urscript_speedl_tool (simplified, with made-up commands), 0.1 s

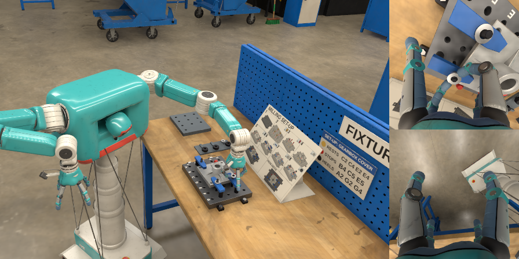R -388 913 967, -1 100 1, 49 0 87, 126, tips 0 -73 123, 72 0 123, 0 72 123, -72 0 123. L 236 995 1215, 0 100 0, -98 0 -17, 19, tips 0 17 111, 82 0 119, 0 -16 111, -84 0 118. Base. Camera 1079, 3 53 85, 100 -6 0

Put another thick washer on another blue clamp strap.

right: speedl(in_tool([0.000, 0.000, 0.000, 0.00, 0.00, 0.00]), a=5)
right: rq_move(0)
right: set_thumb([0.000, 0.000, 0.000])
right: set_index([0.000, 0.000, 0.000])
right: set_middle([0.000, 0.000, 0.000])
right: set_ring([0.000, 0.000, 0.000])
left: speedl(in_tool([-0.002, -0.001, 0.016, 0.00, 0.00, 0.00]), a=5)
left: rq_move(246)
left: set_thumb([0.000, 0.000, 0.000])
left: set_index([0.000, 0.000, 0.000])
left: set_middle([0.000, 0.000, 0.000])
left: set_ring([0.000, 0.000, 0.000])
set_base([0.000, 0.000, 0.00])
